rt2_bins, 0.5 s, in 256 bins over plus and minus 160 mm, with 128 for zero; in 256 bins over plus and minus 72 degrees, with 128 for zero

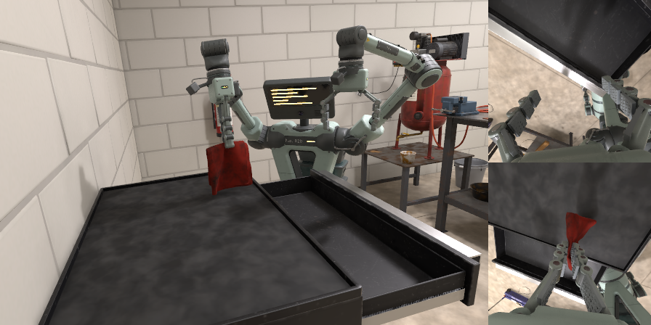R 662 -8 1111, 15 17 -97, -65 -72 -23, 8. L 458 266 1110, 0 0 -100, 0 -100 0, 116. Camera 1367 451 1291, -83 -49 -28, -49 87 -7

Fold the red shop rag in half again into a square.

0 153 129 110 141 116 127 244 128 128 128 128 128 128 0
